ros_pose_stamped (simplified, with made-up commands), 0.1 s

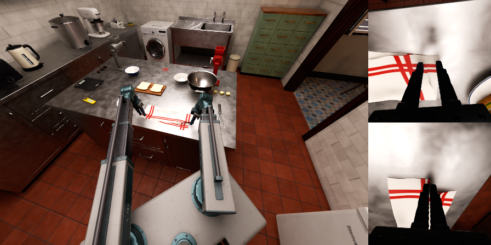R 476 -354 22, 19 21 -96, -75 67 0, 2. L 736 -75 15, 8 -13 -99, 71 71 -3, 25. Camera 25 -38 705, 54 -31 -78, -49 -87 0
right_pose: {position: {x: 0.4760, y: -0.3536, z: 0.0216}, orientation: {x: -0.404, y: 0.903, z: 0.058, w: 0.130}}
right_gripper: {position: 0.0022}
left_pose: {position: {x: 0.7361, y: -0.0752, z: 0.0149}, orientation: {x: 0.381, y: 0.921, z: -0.044, w: 0.062}}
left_gripper: {position: 0.0249}

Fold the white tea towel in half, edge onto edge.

right_pose: {position: {x: 0.4818, y: -0.3513, z: 0.0297}, orientation: {x: -0.399, y: 0.896, z: 0.081, w: 0.175}}
right_gripper: {position: 0.0050}
left_pose: {position: {x: 0.7367, y: -0.0743, z: 0.0140}, orientation: {x: 0.381, y: 0.921, z: -0.045, w: 0.061}}
left_gripper: {position: 0.0189}
